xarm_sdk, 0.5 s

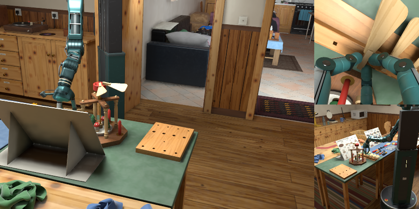R 256 457 845, 0 0 -100, -66 -75 0, 11, tips 0 -17 153, 10 6 152, -11 6 151. Base. Camera 473 1877 1502, -41 -83 -38, -90 43 5
arm.set_servo_cartesian([255.8, 456.5, 844.8, 180.0, 0.0, -41.6])
arm.set_gripper_position(63)
arm.move_thumb(0.0, -16.7, 152.8)
arm.move_index(10.5, 6.1, 151.5)
arm.move_middle(-10.9, 6.3, 150.9)
base.move(0.0, 0.0, 0.0)

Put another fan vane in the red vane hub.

arm.set_servo_cartesian([188.0, 435.7, 863.3, 180.1, -0.3, -67.0])
arm.set_gripper_position(0)
arm.move_thumb(0.0, -9.7, 149.8)
arm.move_index(6.5, 4.1, 149.5)
arm.move_middle(-8.7, 4.8, 149.8)
